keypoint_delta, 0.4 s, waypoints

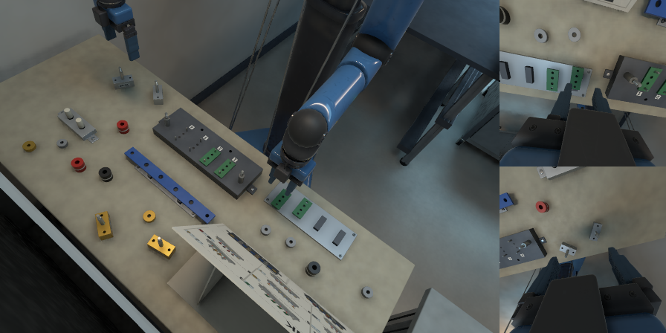R -269 606 746, 0 100 0, -72 0 69, 94. L 172 698 400, -1 100 0, -79 -1 61, 41. Base. Camera 1588, 11 84 53, 99 -13 0

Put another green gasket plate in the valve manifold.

R500500499500501501500500501 L513538494498500502504499495 B500501500
